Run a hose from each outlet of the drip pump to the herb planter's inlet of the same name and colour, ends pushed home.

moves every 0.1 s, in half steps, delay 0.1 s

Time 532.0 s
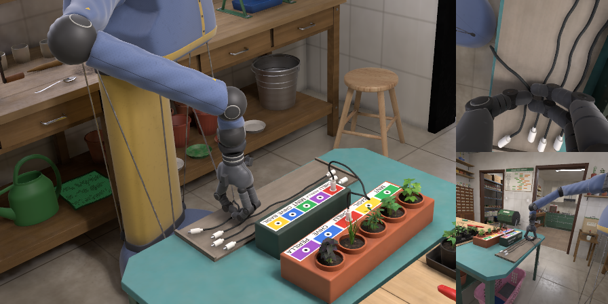C529 R486773648500600499577500436000t500489660i515507661m485504660e395629637

hold
hold
hold
hold
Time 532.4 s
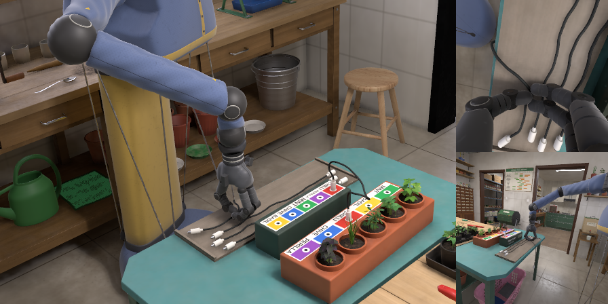C529 R486773648500600499577500436000t500489660i515507661m485504660e395629637

hold
hold
hold
hold
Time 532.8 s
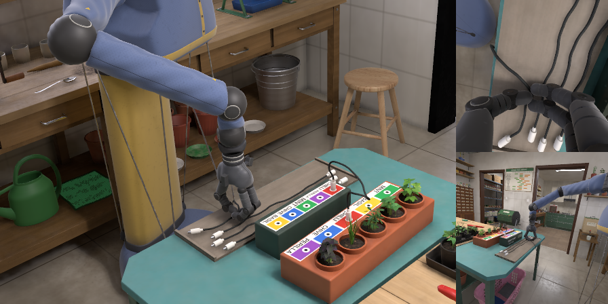C529 R486773648500600499577500436000t500489660i515507661m485504660e395629637

hold
hold
hold
hold
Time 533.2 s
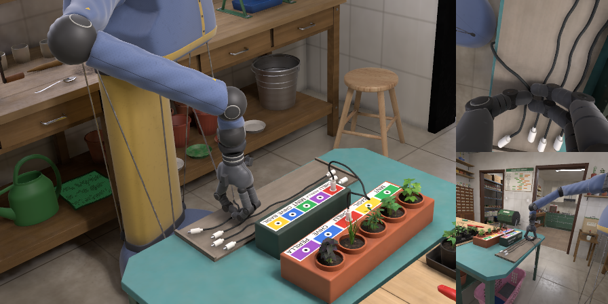C529 R486773648500600499577500436000t500489660i515507661m485504660e395629637

hold
hold
hold
hold
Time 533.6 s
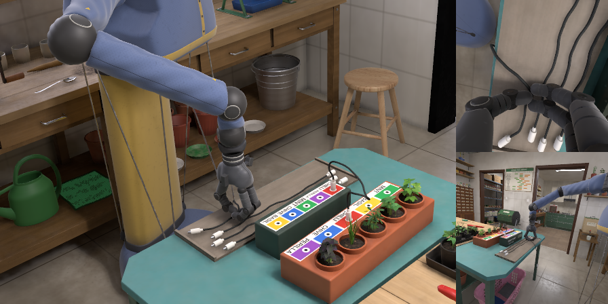C529 R486773648500600499577500436000t500489660i515507661m485504660e395629637

hold
hold
hold
hold
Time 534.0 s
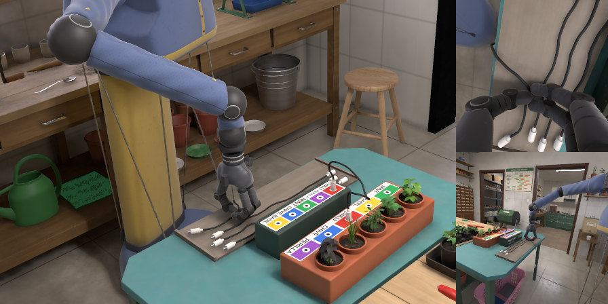C529 R486773648500600499577500436000t500489660i515507661m485504660e395629637

hold
hold
hold
hold
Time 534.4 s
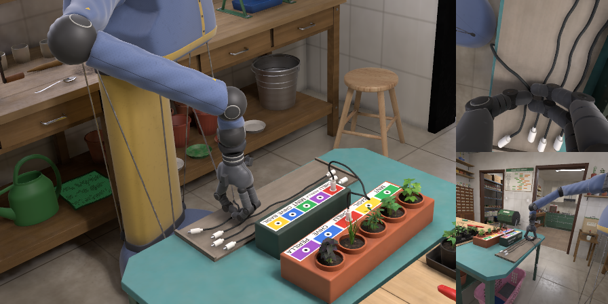C529 R486773648500600499577500436000t500489660i515507661m485504660e395629637

R497472503495496504500
R497446503490494508500
R498432505487490511500
R498432505487488511500
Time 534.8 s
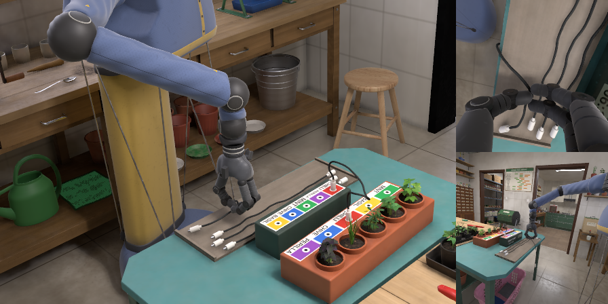C529 R485764648496600493580499440000t500489660i515507661m485504660e396626637

R501428508488480508500e519466500
R505426513490472508500e517462500
R510426518490464508500e517468500
R514430521491458505500e513472502
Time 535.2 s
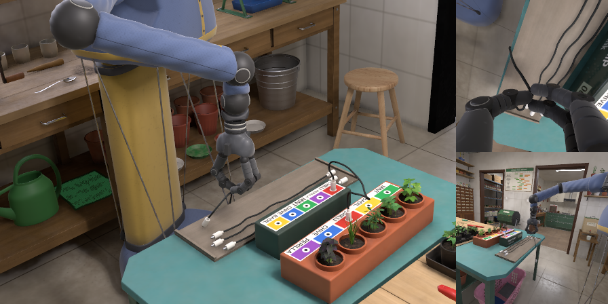C529 R486749650493598484590499457000t500489660i515507661m485504660e399618637

R520442521493456505500e506474500
R522458520497454503500e509482501
R526472520499452503500
R528480520500452500500
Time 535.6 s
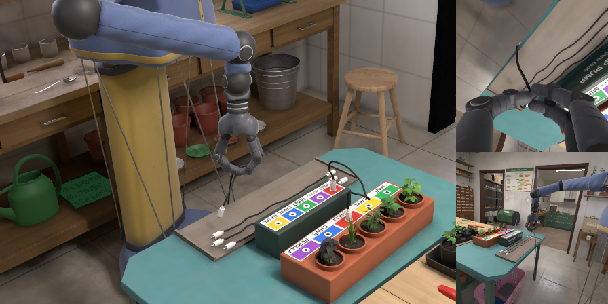C529 R491740654498598479600500491000t500489660i515507661m485504660e401614637

R528484518500454500500
R525484517500454500500
R526484519500454500500e494494500
R528486518499454498500e496494501
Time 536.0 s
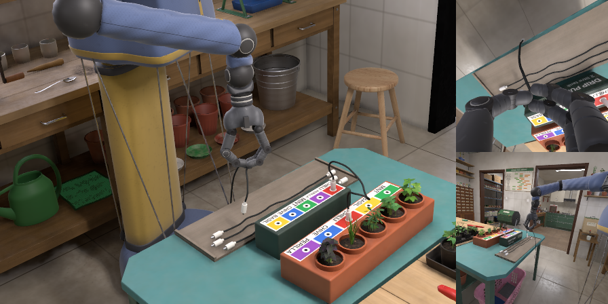C529 R498737657506598480595500530000t500489660i515507661m485504660e401613637

R528484518499452498500e492498501
R525486517500456500500e494500500
R515490512500472500500
hold
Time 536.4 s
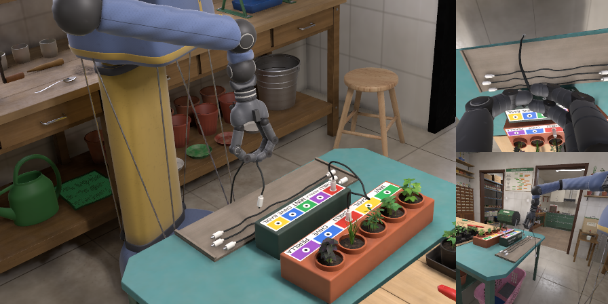C529 R503735660511598482584501554000t500489660i515507661m485504660e401611637

hold
hold
hold
hold
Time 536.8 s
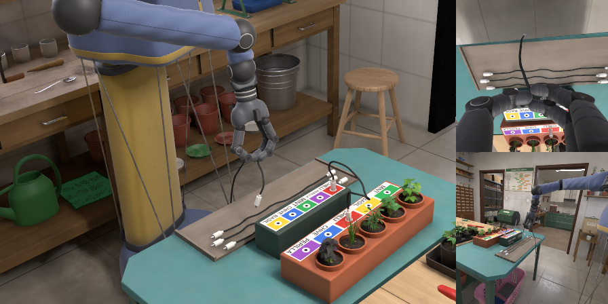C529 R503735660511598482584500554000t500489660i515507661m485504660e401612637

hold
hold
hold
hold
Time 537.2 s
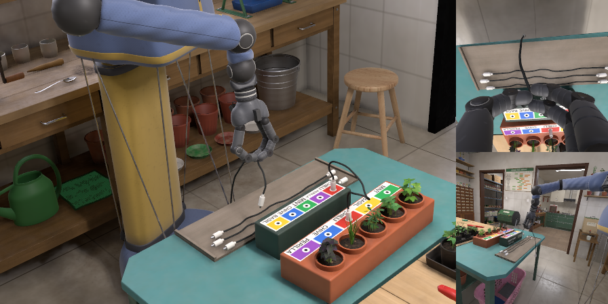C529 R503735660511598482584500553000t500489660i515507661m485504660e401612637

hold
hold
hold
hold
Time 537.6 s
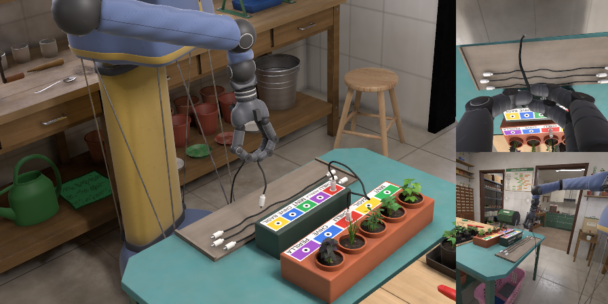C529 R503735660511598482585500553000t500489660i515507661m485504660e401612637

hold
hold
hold
hold
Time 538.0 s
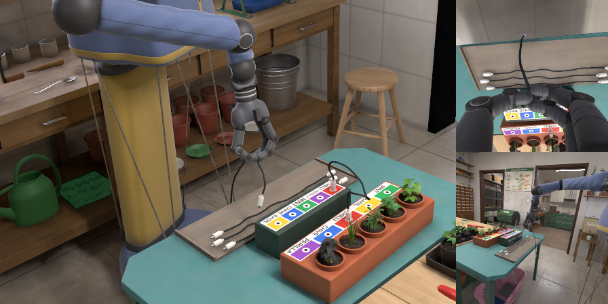C529 R503735660511598482585500553000t500489660i515507661m485504660e401612637

hold
hold
hold
hold
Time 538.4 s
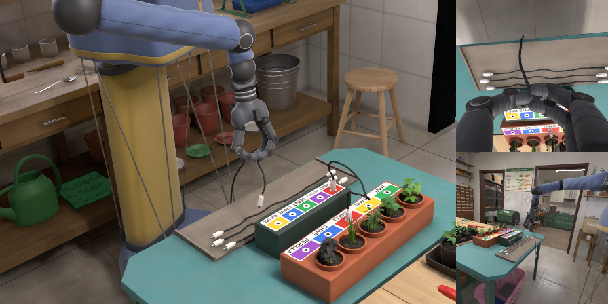C529 R503735660511598482585500553000t500489660i515507661m485504660e401612637

hold
hold
R501496502497498499500
R501488504486492490500
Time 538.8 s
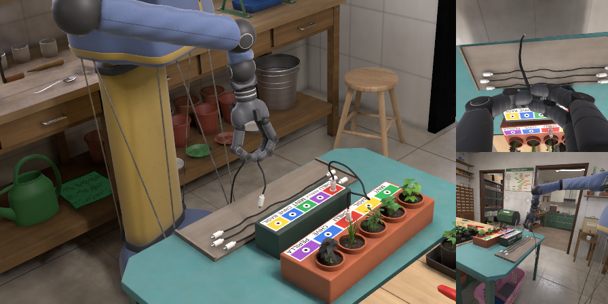C529 R503735660511598482584500554000t500489660i515507661m485504660e401612637

R502482506474486480500
R503478508468482475500
R505478507467480473500
R514482497469480473500
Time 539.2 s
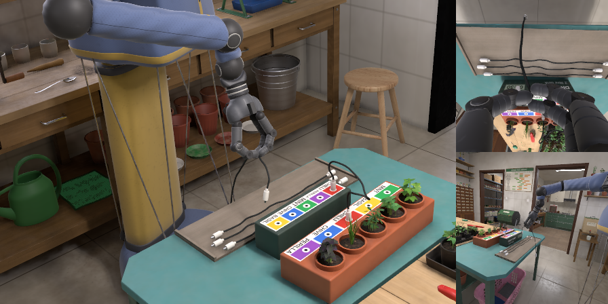C529 R505731660533587463575499566000t500489660i515507661m485504660e392615637

R523486486472480474500e429530504
R532494476479482482500e441526508
R537500466488486489500e454526508
R542504462493486492500e462522505
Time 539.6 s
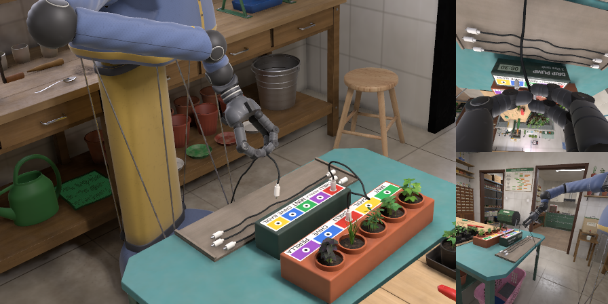C529 R512730653547577457567501574000t500489660i515507661m485504660e384620638

R542506462495486493500e470516504
R542504462495488493500
R542504462497488492500
R542506462497488492500
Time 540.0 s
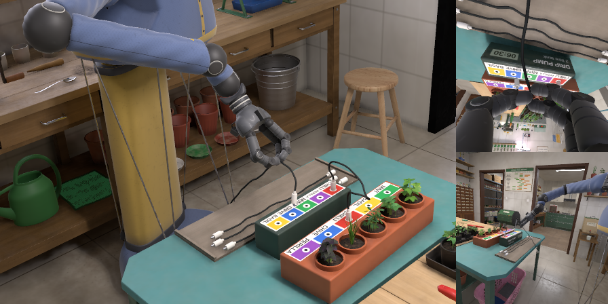C529 R520732646553574459562501579000t500489660i515507661m485504660e381622638

R538504463495488493500
R526500476
hold
hold
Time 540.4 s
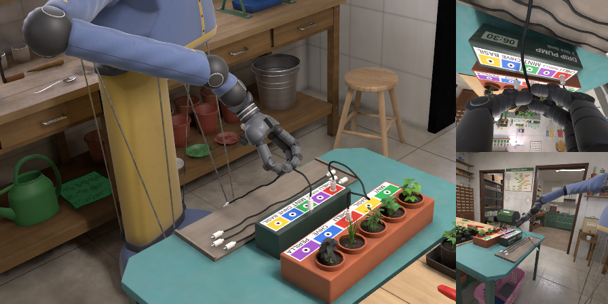C529 R526733640557572460557500582000t500489660i515507661m485504660e381624638

hold
hold
hold
hold
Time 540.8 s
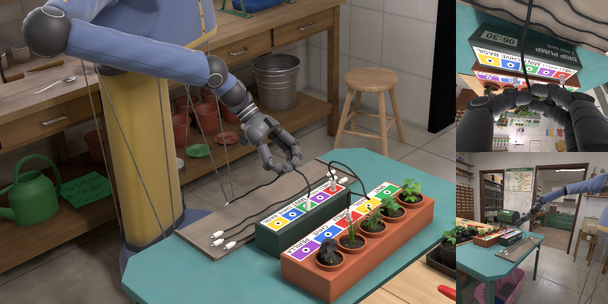C529 R525733640557572460557500582000t500489660i515507661m485504660e381624638

hold
hold
hold
hold
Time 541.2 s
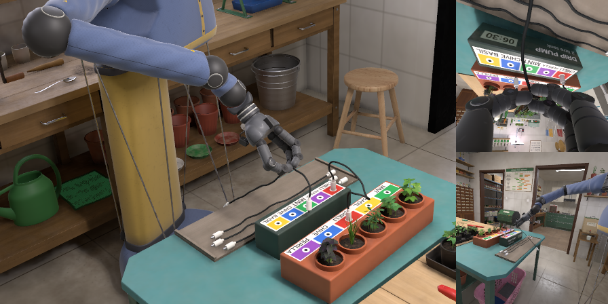C529 R526733640557572460557500582000t500489660i515507661m485504660e381624638

hold
hold
hold
hold
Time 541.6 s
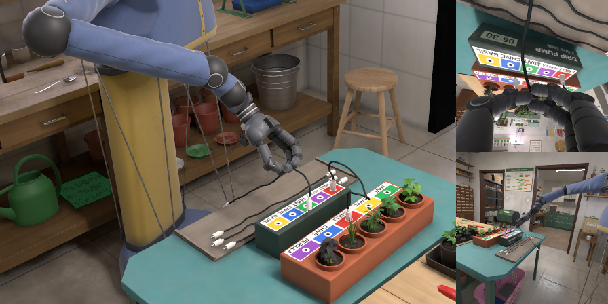C529 R526733640557572460557500582000t500489660i515507661m485504660e381624638

hold
hold
R505506496500498500500
R511516490501496502500
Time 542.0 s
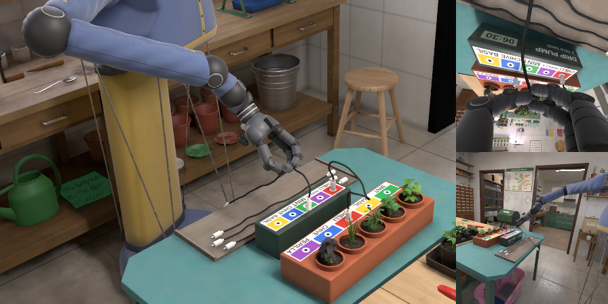C529 R526735639557572461557500582000t500489660i515507661m485504660e381624638

R511528490505494509500e527496493
R509536495510494516500
R506538498514496521500
R502538499516496526500
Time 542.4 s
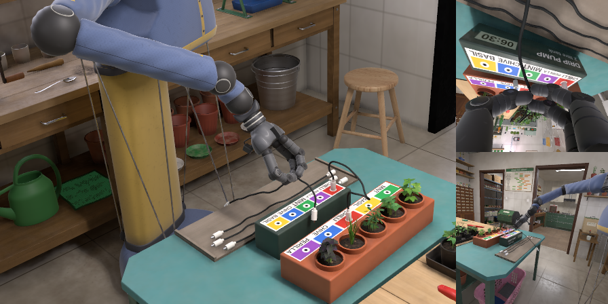C529 R528742638551580468554500584000t500489660i515507661m485504660e389623637

R501532502519498529500
R501528504520500531500
R501526504520500533500e587482499
R501524504518500534500e592484501
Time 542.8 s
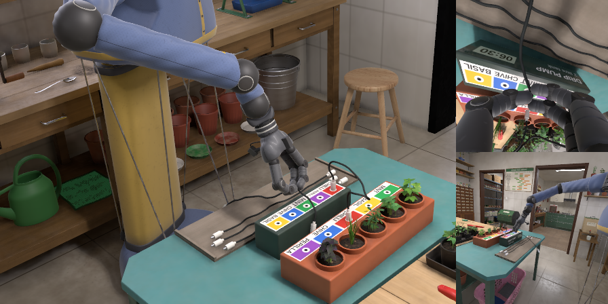C529 R528751638529594482552499585000t500489660i515507661m485504660e405620637

R501522504518500534500e595488505
R499520504518500532500
R499510503512500521500
hold
